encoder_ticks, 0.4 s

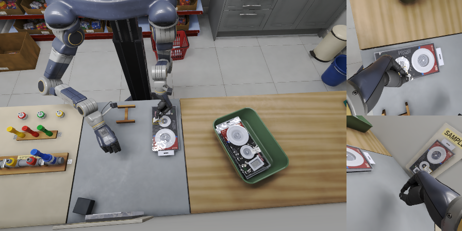R joints 46 45 -87 103 22 -45 26, 532 -28 76, 33 19 -92, 77 51 38, 0, tips 16 39 123, 17 52 124, 6 44 72, -10 40 64, -21 39 58. L joints 6 -8 -15 135 -7 -104 120, 368 164 73, 57 -52 -63, 6 -74 67, 0, tips 15 -41 125, 17 -52 126, 6 -44 64, -10 -42 57, -22 -41 52. Torso joints 598. Base. Camera 809 203 951, -45 4 -89, 5 100 2
2572,2557,1053,3219,2302,1532,2341,0,16,39,123,17,52,124,6,44,72,-10,40,64,-21,39,58,2120,1961,1876,3590,1965,870,3411,0,15,-41,125,17,-52,126,6,-44,64,-10,-42,57,-22,-41,52,598,0,0,2048

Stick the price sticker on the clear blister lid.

2595,2402,1055,3301,2218,1455,2489,0,15,37,124,16,57,125,6,44,73,-10,40,64,-21,39,59,2120,1961,1876,3589,1965,871,3410,0,17,-52,122,18,-47,124,6,-44,64,-10,-43,57,-21,-41,52,598,0,0,2048
